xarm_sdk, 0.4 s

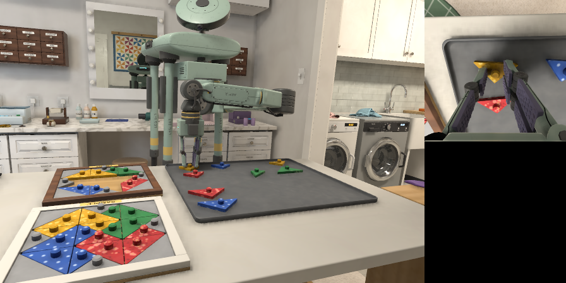R 503 -201 35, 0 0 -100, 20 98 0, 26. Base. Camera 1373 -589 293, -86 47 -19, 47 88 4
arm.set_servo_cartesian([503.5, -200.7, 35.5, 179.8, 0.1, 168.5])
arm.set_gripper_position(182)
base.move(0.0, 0.0, 0.0)

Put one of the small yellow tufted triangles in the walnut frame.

arm.set_servo_cartesian([503.5, -200.7, 35.6, 179.8, 0.1, 168.5])
arm.set_gripper_position(0)
base.move(0.1, 0.0, 0.0)
